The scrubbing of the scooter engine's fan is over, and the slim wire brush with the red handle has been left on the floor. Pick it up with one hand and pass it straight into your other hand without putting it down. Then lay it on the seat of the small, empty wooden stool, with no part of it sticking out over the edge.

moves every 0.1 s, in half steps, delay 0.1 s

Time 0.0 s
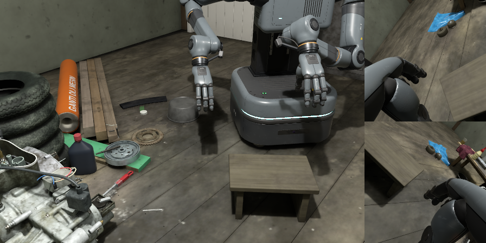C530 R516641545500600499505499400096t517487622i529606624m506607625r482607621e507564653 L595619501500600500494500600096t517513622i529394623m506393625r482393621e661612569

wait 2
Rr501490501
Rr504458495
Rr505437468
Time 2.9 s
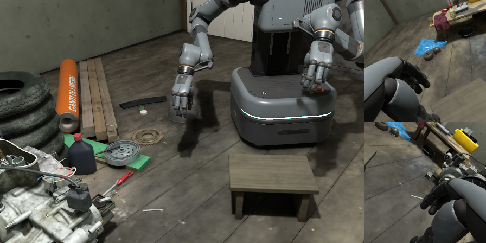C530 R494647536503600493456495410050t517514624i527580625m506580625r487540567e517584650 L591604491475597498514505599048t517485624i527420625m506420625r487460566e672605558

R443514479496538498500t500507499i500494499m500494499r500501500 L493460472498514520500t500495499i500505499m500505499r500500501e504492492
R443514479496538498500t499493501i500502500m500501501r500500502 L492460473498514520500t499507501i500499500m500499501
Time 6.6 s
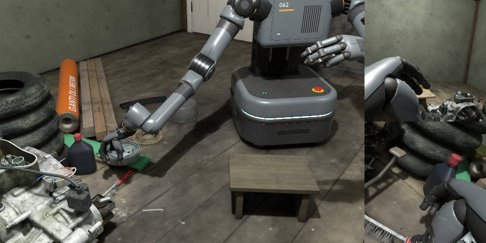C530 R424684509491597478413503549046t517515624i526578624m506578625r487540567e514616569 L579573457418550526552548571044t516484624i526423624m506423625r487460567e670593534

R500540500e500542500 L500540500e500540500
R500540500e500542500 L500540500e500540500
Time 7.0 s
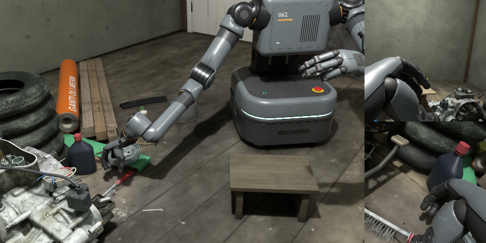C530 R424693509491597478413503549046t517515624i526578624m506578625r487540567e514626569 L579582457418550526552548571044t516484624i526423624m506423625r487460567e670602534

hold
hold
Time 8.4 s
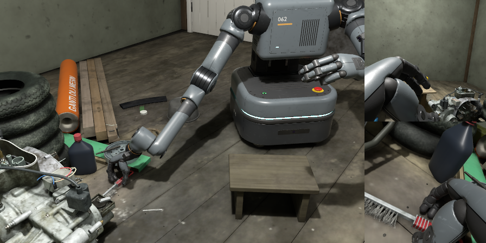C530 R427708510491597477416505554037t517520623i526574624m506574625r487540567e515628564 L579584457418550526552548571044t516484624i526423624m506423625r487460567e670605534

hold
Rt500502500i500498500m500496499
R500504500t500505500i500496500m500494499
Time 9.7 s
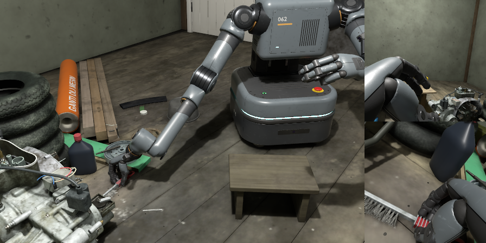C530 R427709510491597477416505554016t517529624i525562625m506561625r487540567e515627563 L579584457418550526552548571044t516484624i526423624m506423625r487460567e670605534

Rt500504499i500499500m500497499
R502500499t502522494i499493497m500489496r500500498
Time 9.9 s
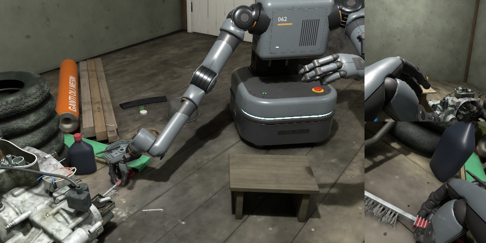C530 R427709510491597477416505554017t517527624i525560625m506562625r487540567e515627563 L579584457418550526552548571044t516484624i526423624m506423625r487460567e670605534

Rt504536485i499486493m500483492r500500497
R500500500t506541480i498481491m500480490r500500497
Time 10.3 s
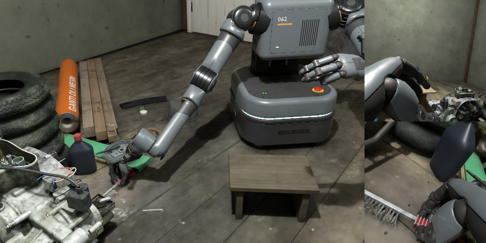C530 R427709510491597477416505554012t517532623i525560624m506560624r487540564e515627562 L579584457418550526552548571044t516484624i526423624m506423625r487460567e670605534

Rr500500497
Rr500500497
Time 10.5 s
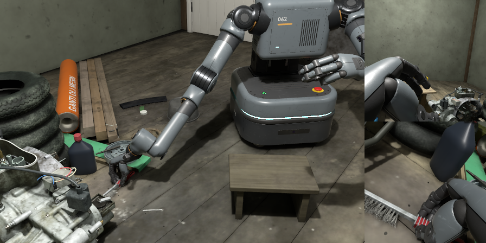C530 R427709510491597477416505554011t517532623i525560624m506560624r487540563e515627562 L579584457418550526552548571044t516484624i526423624m506423625r487460567e670605534

hold
R503496500r500501497
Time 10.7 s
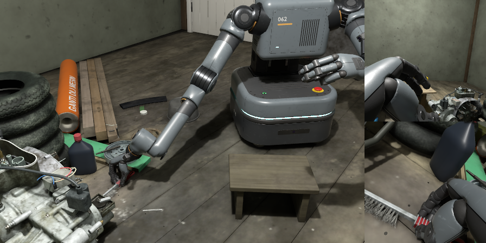C530 R427709510491597477416505554011t517532623i525560624m506560624r487540561e515627562 L579584457418550526552548571044t516484624i526423624m506423625r487460567e670605534

R510488503
R519474505499500498500
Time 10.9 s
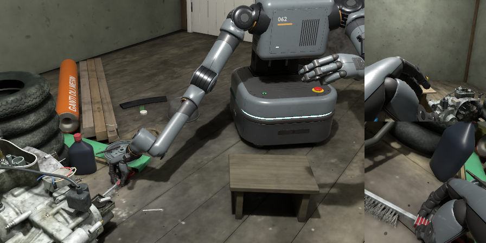C530 R427709510491597477416505554011t517532623i525560624m506560624r487541559e515627563 L579584457418550526552548571044t516484624i526423624m506423625r487460567e670605534

R532458508r500501498
R542444508497498500500
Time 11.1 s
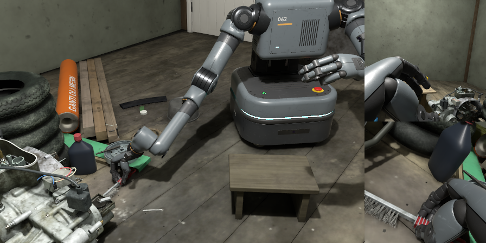C530 R429707510491597477416505554011t517532623i525560624m506560624r487541558e516631568 L579584457418550527552548571044t516484624i526423624m506423625r487460567e670605534

R553432507490492497500
R558428503484486495500
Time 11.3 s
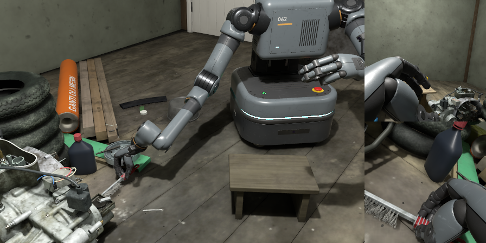C530 R434701511491597476416506554011t517532623i525560624m506560624r487542557e519636575 L579584457418550527552548571044t516484624i526423624m506423625r487460567e670605534

R552438502478480494500
R544448498472478494500
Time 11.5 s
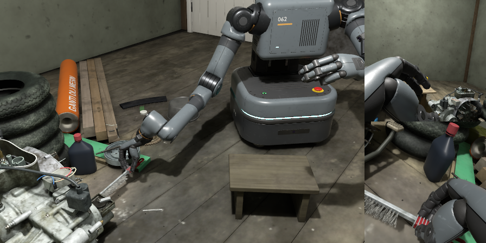C530 R440692512494595470413510549011t517532623i525560624m506560624r486542556e524641583 L579584457418550527552548571044t516484624i526423624m506423625r487460567e670605534

R540452496469476493500
R539454492469476493500
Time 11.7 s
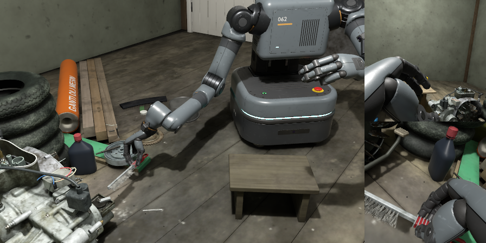C530 R445687512499592460410517540011t517532623i525560624m506560624r486542556e527643590 L579584457418550527552548571044t516484624i526423624m506423625r487460567e670605534

R541456491471476492500
R543454490471476492500e516504543
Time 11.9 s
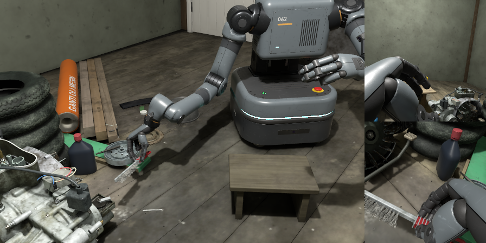C530 R450681511505586450407523530011t517532623i525560624m506560624r486542556e530645595 L579584457418550527552548571044t516484624i526423624m506423625r487460567e670605534

R541454488471476492500e512502541
R542454485470476491500e513502536
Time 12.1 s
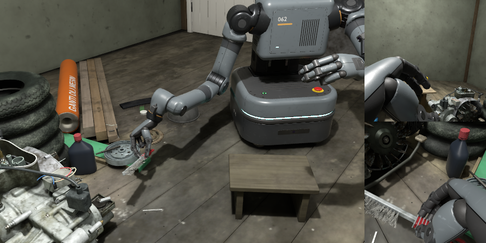C530 R455676509512580442406528519011t517532623i525560624m506560624r486542556e532645600 L579584457418550527552548571044t516484624i526423624m506423625r487460567e670605534

R543454484468476492500e512502531
R544456481469478493500e496494544
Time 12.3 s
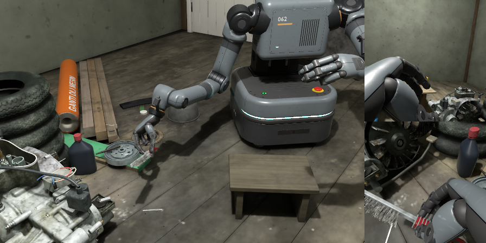C530 R460671507520573435406532506011t517532623i525560624m506560624r486542556e534646604 L579584457418550527552548571044t516484624i526423624m506423625r487460567e670605534

R544458481471478492500e486488547
R545456480471476492500e491490535
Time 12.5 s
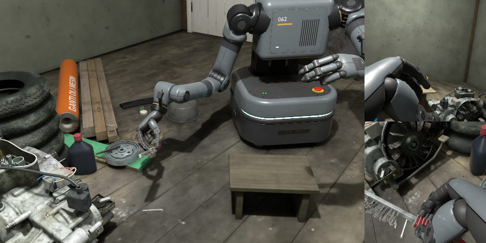C530 R465666505528564429406534495011t517532623i525560624m506560624r486542556e534645608 L579584457418550527552548571044t516484624i526423624m506423625r487460567e670605534

R546456477471476492500
R546456477471476492500
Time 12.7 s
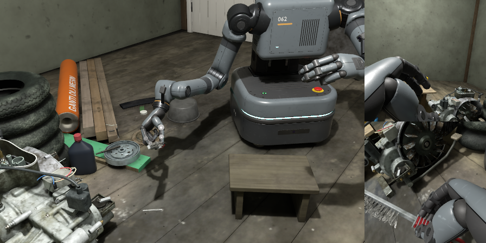C530 R470661503536556425408536482011t517532623i525560624m506560624r486542556e533644612 L579584457418550526552548571044t516484624i526423624m506423625r487460567e670605534

R544456476469476493500
R543456474469476493500
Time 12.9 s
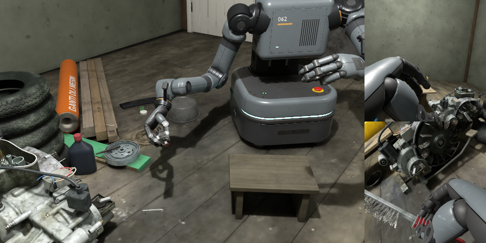C530 R476655500544546423411535470011t517532623i525560624m506560624r486542556e533644614 L579584457418550526552548571044t516484624i526423624m506423625r487460567e670605534

R545456473471476492500
R547456473471478492500
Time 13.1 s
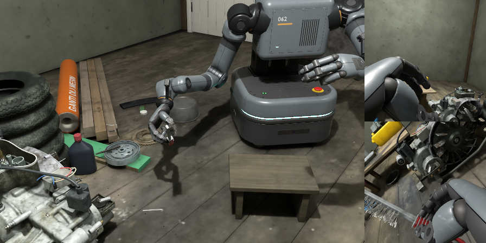C530 R481650497552536423415533458011t517532623i525560624m506560624r486542556e533643615 L579584457418550526552548571044t516484624i526423624m506423625r487460567e670605534

R546456471471478492500
R546456471471476492500
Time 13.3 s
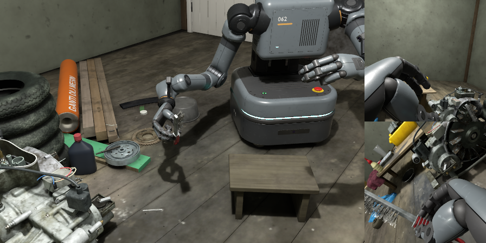C530 R486645494560526424420530448011t517532623i525560624m506560624r486542556e532643615 L579584457418550526552548571044t516484624i526423624m506423625r487460567e670605534

R546456471471476492500
R547456469469476493500
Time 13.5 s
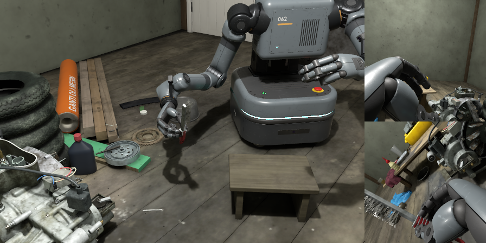C530 R492640491567516428426526438011t517532623i525560624m506560624r486542556e531643613 L579584457418550526552548571044t516484624i526423624m506423625r487460567e670605534

R548456467469476493500
R548456467471478492500 L498502501
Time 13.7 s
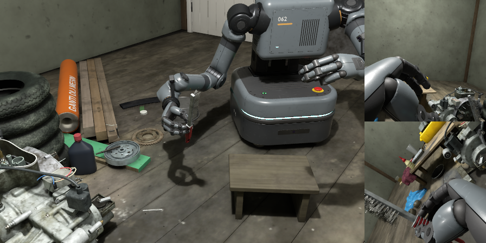C530 R497635488574507433433520428011t517532623i525560624m506560624r486542556e531644611 L579584457418550526552548571044t516484624i526423624m506423625r487460567e670605534

R547456469471478492500 L490508503502496503500
R547454469472476494500 L478518504506492508500e505518509
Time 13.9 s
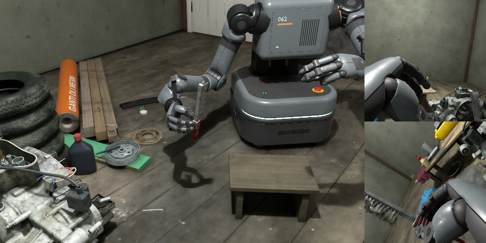C530 R503630484579497439440513421011t517532623i525560624m506560624r486542556e531644606 L579584457418550526552548571044t516484624i526423624m506423625r487460567e670606534

R549454469472476494500 L468528507507488512500e510524513
R549454469471476492500 L465536510508486514500e506532518
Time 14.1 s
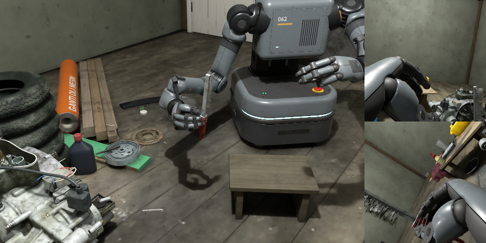C530 R508624481584489447448506415011t517532623i525560624m506560624r486542556e531645601 L576586457416547525548548573044t516484624i526423624m506423625r487460567e670607535

R547456469471476492500t506538481m500479488r500501500 L460538514508486514500e505528516
R548456470472478494500 L459540512508486514500e502524516
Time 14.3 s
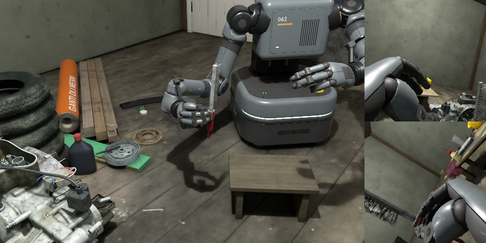C530 R514619478588481457456497410011t517532623i525560624m506560624r486542556e532645595 L572589458412542522542548577044t516484624i526423624m506423625r487460567e671611537

R548454470472478494500 L460540511508486514500e501522514
R548454470471476492500 L460536511508486514500e497520512
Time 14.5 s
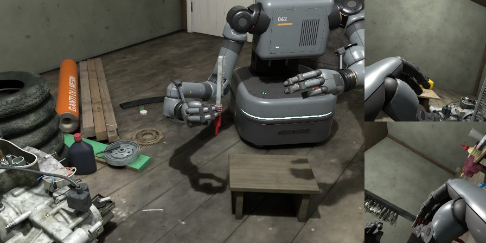C530 R519614475591475467464488408011t517532623i525560624m506560624r486543556e533645588 L567594459409537518535547581044t516484624i526423624m506423625r487460567e671613538

R549454472471476492500 L462532510510486515500e490520513
R547456473472478494500 L462526510508486514500e484518512
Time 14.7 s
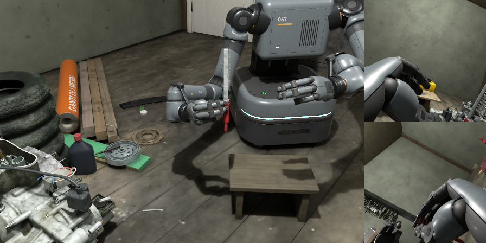C530 R525609472593469479472479406011t517532623i525560624m506560624r486543556e534644581 L563598460406532514528546584044t516484624i526423624m506423625r487460567e671616540

R541460478476482496500 L468520507507488512500e480520513
R535464480482484496500 L474512505506490511500e471524518
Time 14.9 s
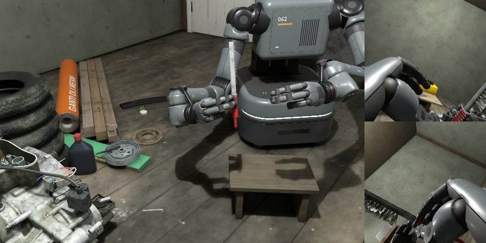C530 R530603470593465491479469407011t517532623i525560624m506560624r486543556e535642573 L559601461404526510521544587044t516484624i526423624m506423625r487460567e669618541

R529470485485488497500 L481506505505492506500
R523476490490492497500 L488504501504494505500
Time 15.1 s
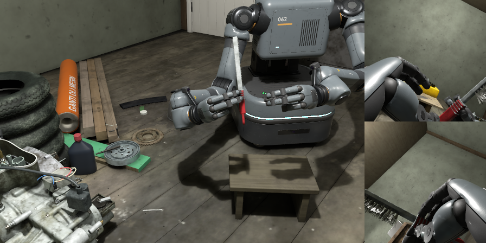C530 R534599468593463499484462409011t517532623i525560624m506560624r486543556e536640568 L556602461403522507516543589044t516484624i526423624m506423625r487460567e666620543

R512488496
R503496498
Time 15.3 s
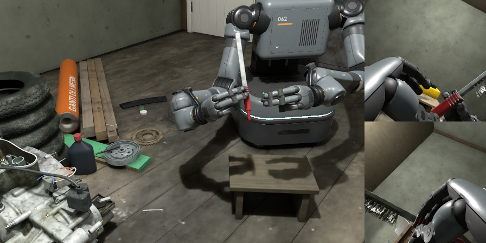C530 R537597467593462504487458410011t517532623i525560624m506560624r486543556e537639565 L554602461402520505514542590044t516484624i526423624m506423625r487460567e663623545

hold
L498500501
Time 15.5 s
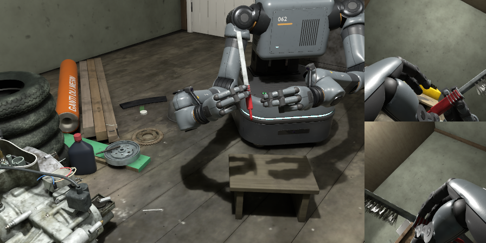C530 R537596467593462504487458410011t517532623i525560624m506560624r486543556e537639564 L554602461402520505513542590044t516484624i526423624m506423625r487460567e663623545

hold
L496500501t500495500i500503500m500504500
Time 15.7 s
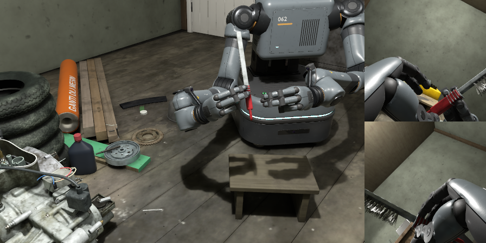C530 R537596467593462504487458410011t517532623i525560624m506560624r486543556e537639564 L554602461402520505513542590044t516484624i526423624m506423625r487460567e663623545

L487502503502498499500t500494500i500505500m500505500
L477504506505496496500m500505500
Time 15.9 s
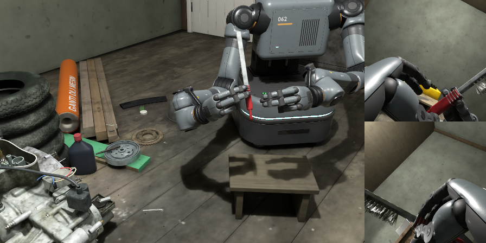C530 R537596467593462504487459410011t517532623i525560624m506560624r486543556e537639564 L554603461402520505513542590043t517483624i526424624m506424625r487460567e662623545

L471506505505496496500t500495500i500504500m500505500
L468506505503498498500t500495500i500504500m500505500e469502506
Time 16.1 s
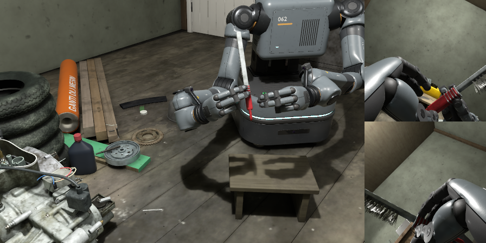C530 R537596467593462504487459410011t517532623i525560624m506560624r486543556e537639564 L551603462402521504512540591035t517479624i526427624m506427625r487460567e658625547

L472506504t500495500i500504500m500505500e482496499
L478504504t500495500i500504500m500505500e488494497
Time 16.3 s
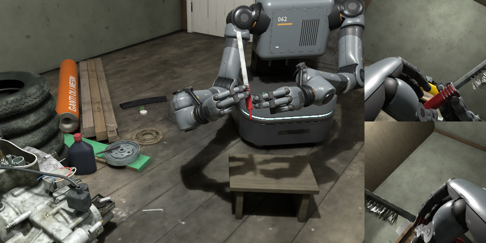C530 R537596467593462504487459410011t517532623i525560624m506560624r486543556e537639565 L548604462402522504512539591029t517476624i526430624m506430625r487460567e654625548

L484502502t500495500i500504500m500505500e495494497
L490502500t500495500i500504500m500505500e498496497
